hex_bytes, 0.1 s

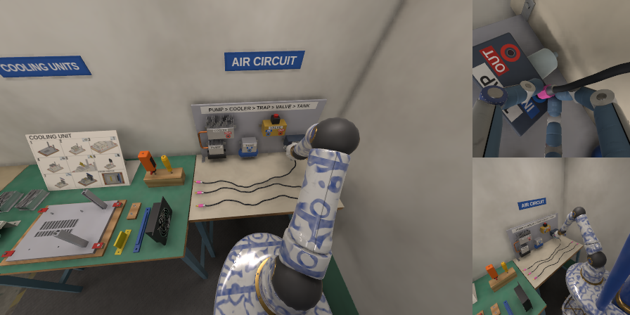R 326 645 671, 18 68 71, -86 46 -21, 13, tips 0 -20 146, 8 10 143, -7 9 144. Base. Camera 736, 0 72 69, 100 0 0

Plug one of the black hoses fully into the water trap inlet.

80A80D7F6825722803CDB8007EF80D8488138197D780381A800800800
